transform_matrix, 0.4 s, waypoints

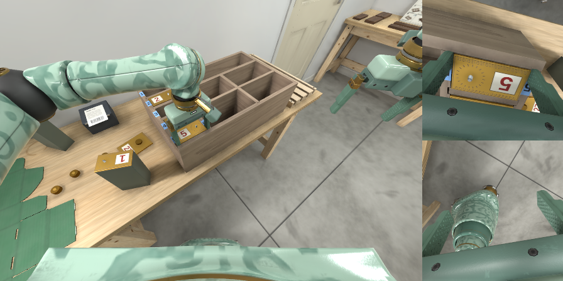R 427 -372 283, 0 1 -100, -21 -98 -1, 110. L 444 57 177, 1 0 -100, -59 81 -1, 98. Base. Head 0 54. Camera 151 0 546, 58 0 -81, 0 -100 0
right matrix: 0.977 -0.212 -0.004 0.427 -0.212 -0.977 0.014 -0.372 -0.007 -0.013 -1.000 0.283; gripper: 0.110
left matrix: -0.807 -0.591 0.009 0.444 -0.591 0.807 -0.003 0.057 -0.005 -0.008 -1.000 0.177; gripper: 0.098
base: 0.000 0.000 0.000
head: 0.000 0.951

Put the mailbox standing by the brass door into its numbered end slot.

right matrix: 0.977 -0.212 -0.003 0.427 -0.212 -0.977 0.014 -0.372 -0.006 -0.013 -1.000 0.283
left matrix: -0.806 -0.592 0.001 0.442 -0.592 0.806 -0.012 0.056 0.007 -0.010 -1.000 0.177; gripper: 0.097
